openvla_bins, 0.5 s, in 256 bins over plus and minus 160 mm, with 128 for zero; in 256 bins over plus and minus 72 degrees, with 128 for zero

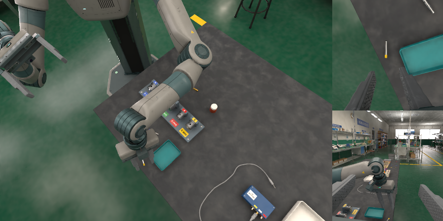R -356 -102 548, 77 59 -25, -63 77 -13, 128. L -82 199 705, 5 63 78, 89 -39 26, 48. Camera 793, -8 -40 -91

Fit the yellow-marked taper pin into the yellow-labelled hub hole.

128 128 128 128 128 128 255 127 136 140 135 140 137 96
